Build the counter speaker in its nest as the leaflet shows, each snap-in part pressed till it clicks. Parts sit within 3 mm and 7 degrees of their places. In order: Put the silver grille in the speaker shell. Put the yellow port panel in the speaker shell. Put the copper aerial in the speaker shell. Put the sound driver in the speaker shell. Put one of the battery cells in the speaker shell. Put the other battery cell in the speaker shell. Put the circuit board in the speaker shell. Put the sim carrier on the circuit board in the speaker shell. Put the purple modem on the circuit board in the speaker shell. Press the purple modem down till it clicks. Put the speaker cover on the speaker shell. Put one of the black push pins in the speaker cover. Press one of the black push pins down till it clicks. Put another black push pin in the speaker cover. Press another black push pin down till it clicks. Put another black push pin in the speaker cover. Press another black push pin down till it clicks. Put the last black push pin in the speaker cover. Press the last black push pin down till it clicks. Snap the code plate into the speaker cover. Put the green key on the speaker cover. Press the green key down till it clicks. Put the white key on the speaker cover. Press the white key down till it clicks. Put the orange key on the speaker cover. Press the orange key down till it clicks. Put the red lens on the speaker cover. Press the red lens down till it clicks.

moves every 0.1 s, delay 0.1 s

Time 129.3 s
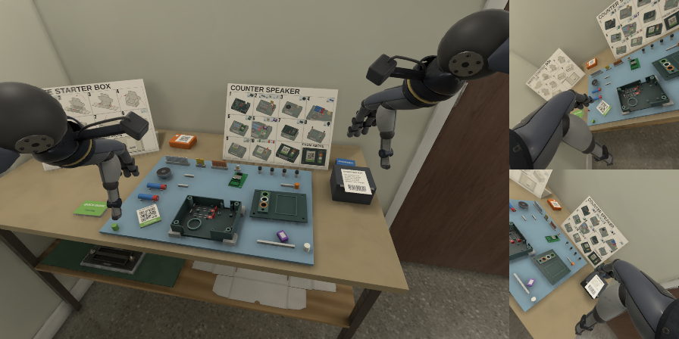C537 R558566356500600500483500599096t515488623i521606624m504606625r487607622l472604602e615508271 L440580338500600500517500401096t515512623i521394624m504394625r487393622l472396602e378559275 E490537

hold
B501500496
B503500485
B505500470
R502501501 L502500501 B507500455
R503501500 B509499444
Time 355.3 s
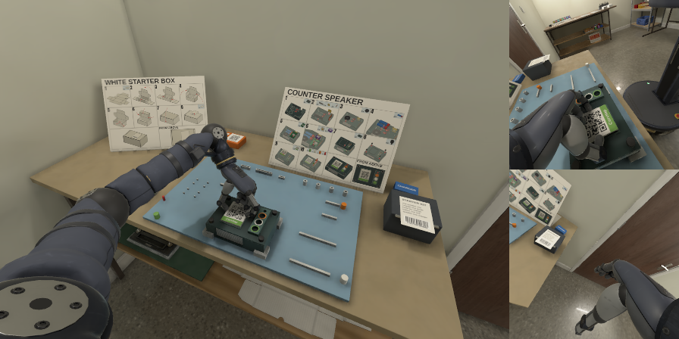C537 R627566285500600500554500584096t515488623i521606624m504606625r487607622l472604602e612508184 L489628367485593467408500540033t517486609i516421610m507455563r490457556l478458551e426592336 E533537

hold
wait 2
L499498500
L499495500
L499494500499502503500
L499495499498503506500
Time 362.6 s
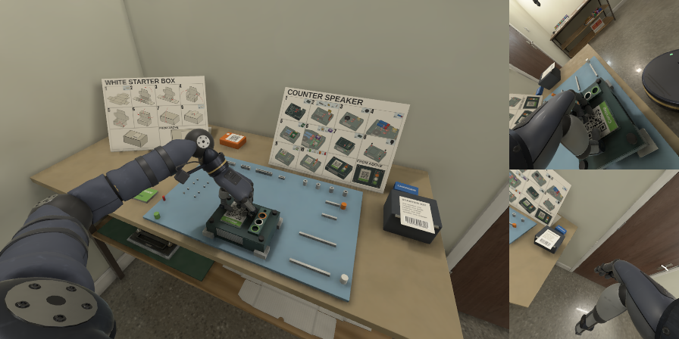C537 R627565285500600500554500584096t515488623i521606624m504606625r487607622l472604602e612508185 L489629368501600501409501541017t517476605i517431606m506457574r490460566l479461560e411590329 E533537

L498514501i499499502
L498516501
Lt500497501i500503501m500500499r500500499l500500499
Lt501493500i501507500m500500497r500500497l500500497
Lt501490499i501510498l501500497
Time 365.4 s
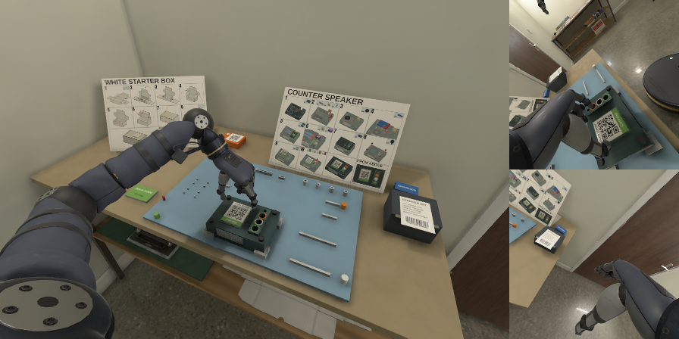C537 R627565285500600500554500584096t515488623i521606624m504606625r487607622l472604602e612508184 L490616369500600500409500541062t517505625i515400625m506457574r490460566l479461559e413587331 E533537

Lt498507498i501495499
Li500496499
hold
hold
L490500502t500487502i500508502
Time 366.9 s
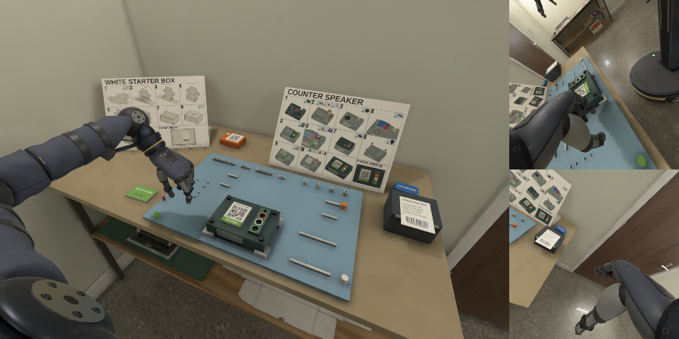C537 R627565285500600500554500584096t515488623i521606624m504606625r487607622l472604602e612508184 L444618374500600500409500540020t515477624i515427626m506457574r490460566l479461559e392566317 E533537

L462509504t501485496i502517496m500500497r500500498l500500498
L470512503t500499500i500502500m500499500r500500501l500500501
L478513502t501490498i501512497m500500499r500500499l500500499
L488513501t499505502i498496502m500500502r500500501l500500501
L495512501t500494499i500507499m500500499r500500499l500500499
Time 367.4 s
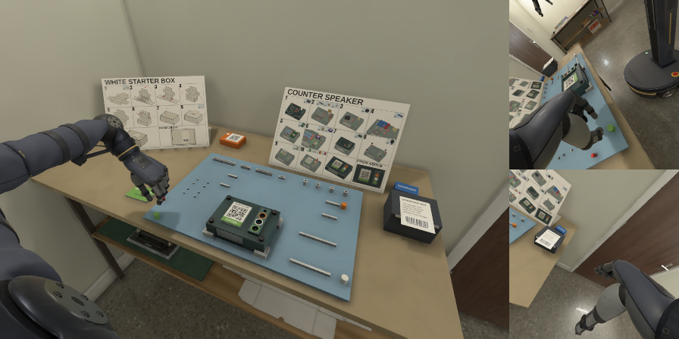C537 R627565285500600500554500584096t515488623i521606624m504606625r487607622l472604602e612508184 L429624376500600499409500540005t516468623i516439624m506457573r490460565l478461559e391562315 E533537

L499508500t499506502i499494502m500500501r500500501l500500501
hold
hold
Lt500502500
hold
hold
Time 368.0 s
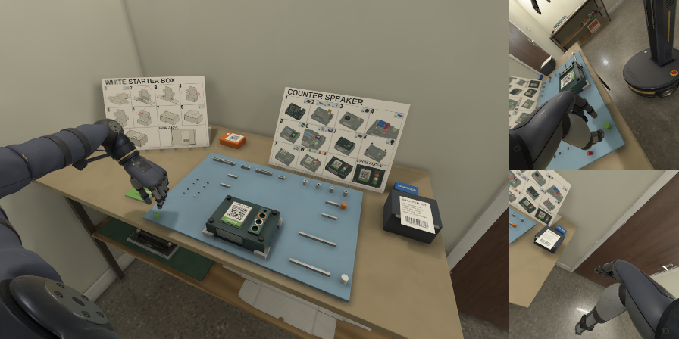C537 R627565285500600500554500584096t515488623i521606624m504606625r487607622l472604602e612508184 L429626376500600499409500541014t515474624i515433626m506456574r490460566l478461560e391563316 E533537

hold
L499507498
L498514496501500500500
L498517496
L499516498
L500513500
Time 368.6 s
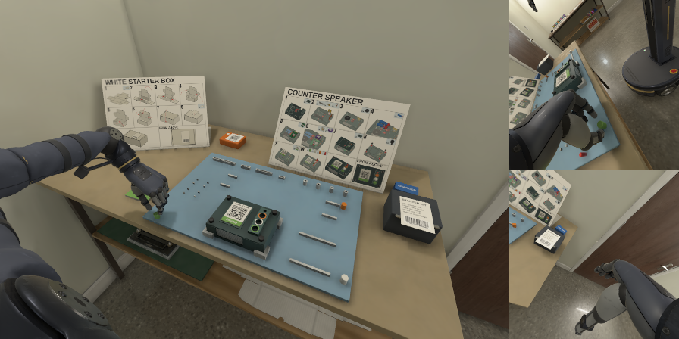C537 R627565285500600500554500584096t515488623i521606624m504606625r487607622l472604602e612508184 L428633375500600500409500541014t515474624i515433626m506456574r490460566l478461560e391563315 E533537

L500509500
L501505500
hold
hold
hold
Lt500495500i500505500
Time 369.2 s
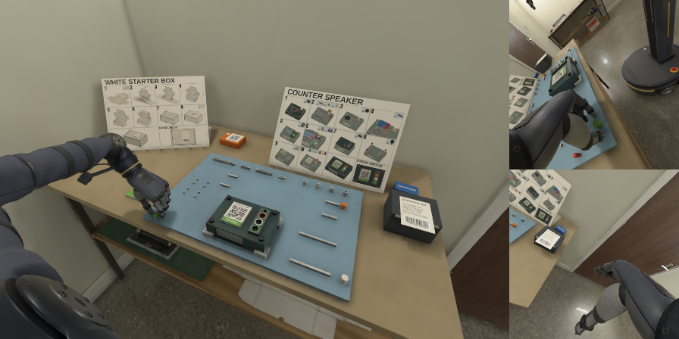C537 R627565285500600500554500584096t515488623i521606624m504606625r487607622l472604602e612508184 L429635375500600500409500541014t515474624i515433626m506456574r490460566l478461560e391565316 E533537

Lt500494500i500506500
Li500507500
Lt500495500i501507500
Lt500495500i501507500
Lt501497499i501505498
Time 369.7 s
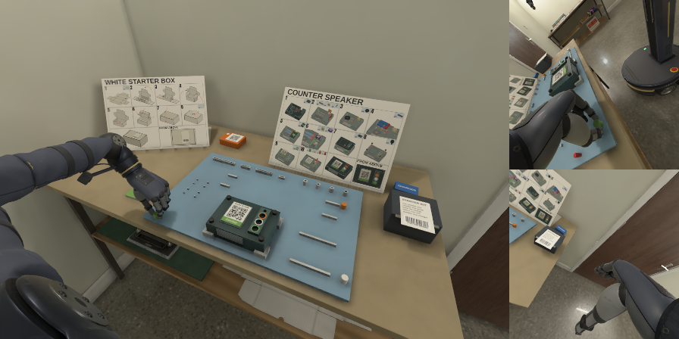C537 R627565285500600500554500584096t515488623i521606624m504606625r487607622l472604602e612508184 L429635375500600500409500541004t515468625i516441627m506456574r490460566l478461560e391565316 E533537

Lt501493497i501508496m500500498r500500498l501500498
Lt501489496i502511495m500500497r500500497
Li502509497m500500497l501499497
Lm500500497r500500497
Li501510497m500500497r500500497l501500498
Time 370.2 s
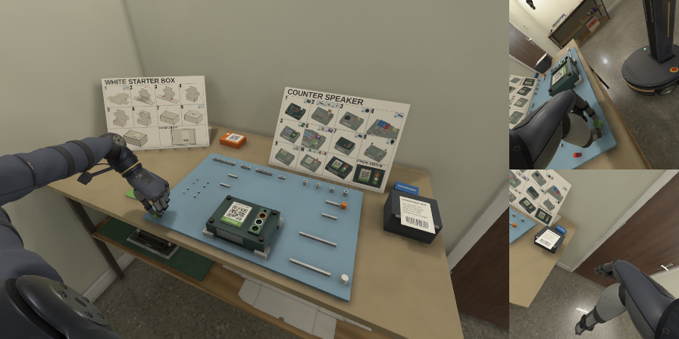C537 R627565285500600500554500584096t515488623i521606624m504606625r487607622l472604602e612508184 L429635375500600500409500541003t515467624i517442625m506456571r490460563l479460557e391565316 E533537

Lm500500497r500500497l500500498
L500499500
L500495500m500500497r500500497l500500498
L500490500
L504486498m500500497r500499497l500499498
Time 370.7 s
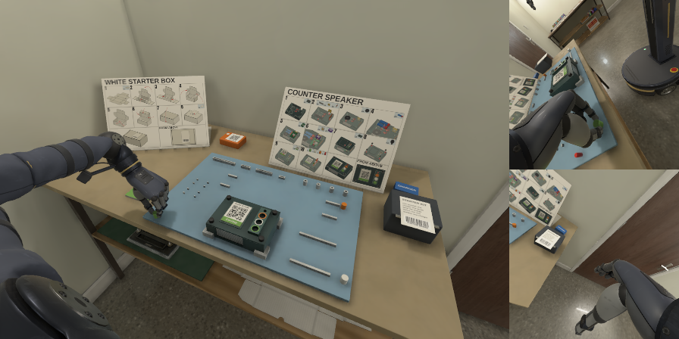C537 R627565285500600500554500584096t515488623i521606624m504606625r487607622l472604602e612508184 L429633375500600500409500541004t515468624i516442626m507456567r491460559l479460554e391564315 E533537

L510483496500500501500
L520481494501500502500m500500497l500499498
L531481491501500502500m500499498r499499499
L539482488501500503500
L544483487502500503500
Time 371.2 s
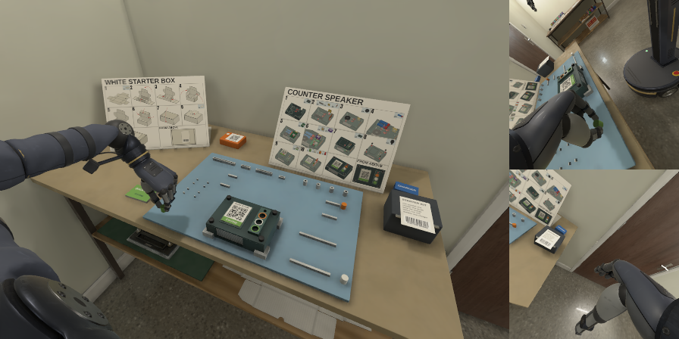C537 R627565285500600500554500584096t515488623i521606624m504606625r487607622l472604602e612508184 L442623371496600502409495541004t515468624i516442626m507455563r490458556l478459551e390558315 E533537

L547486486502500502500r500498499l500499500
L548488487501500502500e507527509
L548489487501500503500e513533513
L548490486502500503500e519536516
L548492485501499503500e524535518
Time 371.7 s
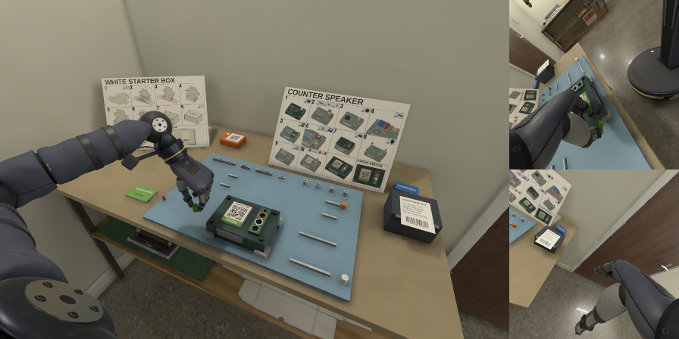C537 R627565285500600500554500584096t515488623i521606624m504606625r487607622l472604602e612508184 L468617363490599505409489541004t515467624i516442626m507455563r490457556l478458551e396573320 E533537

L548493486501499502500
L548494486502500502500
L547496486502500503500
L543498487501500503500
L537501488501500502500
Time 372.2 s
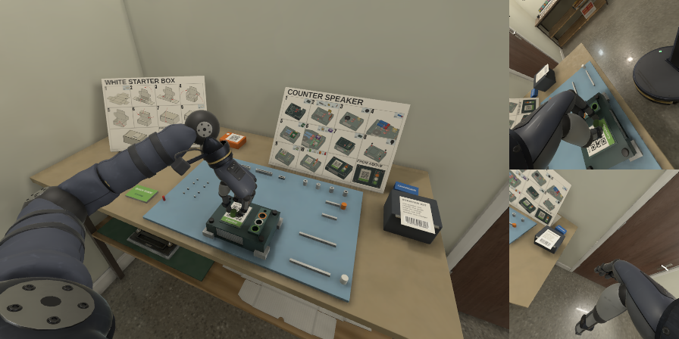C537 R627566285500600500554500584096t515488623i521606624m504606625r487607622l472604602e612508184 L493614356484598507410483540004t515467624i516442626m507455563r490457556l478458551e414587332 E533537

L528506491501500502500
L519510494501500502500
L509512497
L503512499
L500508500
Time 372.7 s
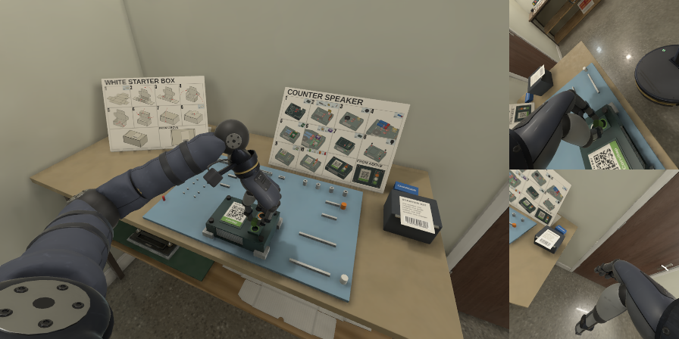C537 R627566285500600500554500584096t515488623i521606624m504606625r487607622l472604602e612508184 L502619353481598509410479539004t515467624i516442626m507455563r490457556l478458551e422592334 E533537

hold
Lt502490498
hold
hold
hold
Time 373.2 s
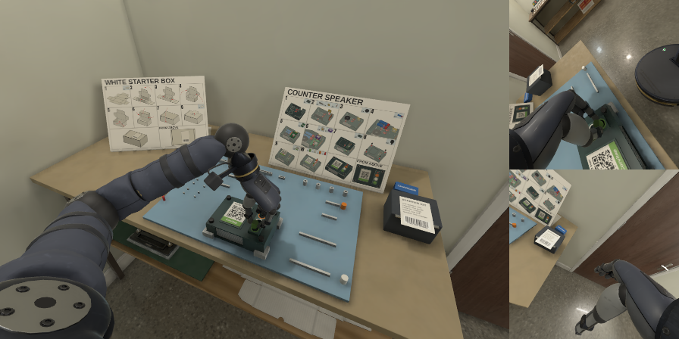C537 R627566285500600500554500584096t515488623i521606624m504606625r487607622l472604602e612508184 L502620353482598509410480539004t515468625i516442626m507455563r490457556l478458551e422592334 E533537

hold
L499502500500501501500
L499505500
L500504500
L501503499
L503502499
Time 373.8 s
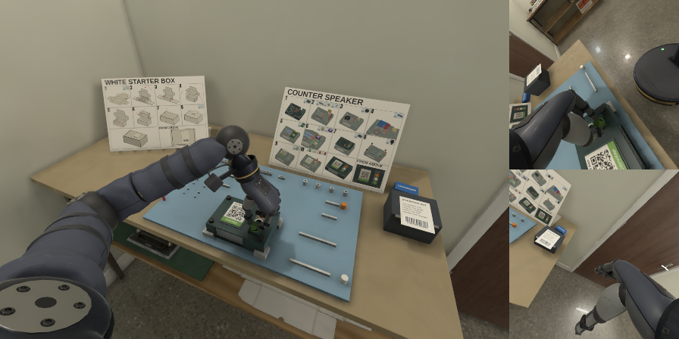C537 R627566285500600500554500584096t515488623i521606624m504606625r487607622l472604602e612508184 L502621353481598509411479540004t515467625i516442626m507455563r490457556l478458551e422593334 E533537

L503501498499500499500
L500500500497500494500
L497500501495500488500
L495501502493500485500
L494502502493500486500
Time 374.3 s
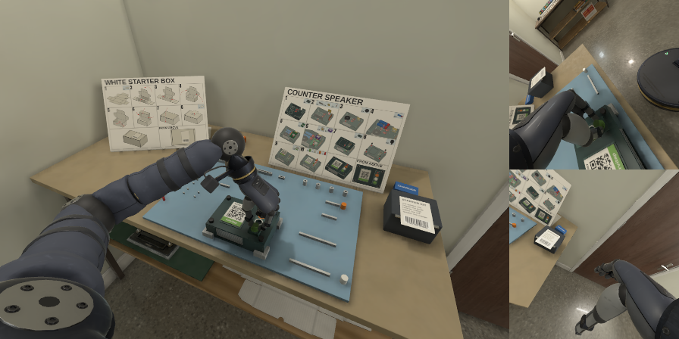C537 R627566285500600500554500584096t515488623i521606624m504606625r487607622l472604602e612508184 L502622353493600503409492541004t515468625i516442626m507455563r490457556l478458551e417594330 E533537

L497502502
L499502501500500499500
L500501500501500501500
hold
hold
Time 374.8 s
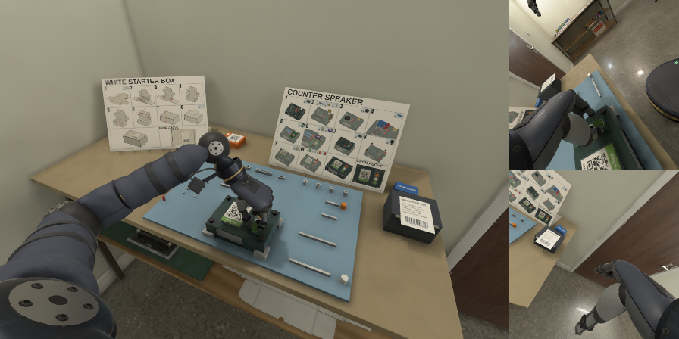C537 R627566285500600500554500584096t515488623i521606624m504606625r487607622l472604602e612508184 L501623354502600500409502541004t516468625i516442626m507455563r490457556l478458551e414594329 E533537

hold
hold
Lt501495499i501505499
Lt500499500i500499500
Lt500501500i500498500
Lt500503500i500497500
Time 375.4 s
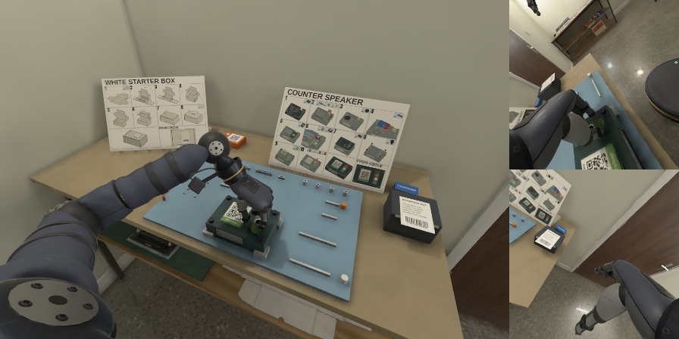C537 R627566285500600500554500584096t515488623i521606624m504606625r487607622l472604602e612508184 L502623353502600499409502541006t515469625i516441626m507455563r490457556l478458551e414594329 E533537

Lt500504500i499496500
Lt500505500i499493500m500500502r500501502l500501501
Lt500502500m500499504r500504504l501502505
Li500497500m500500505r500501505l500501503
Lm500503505r500501503l501502503
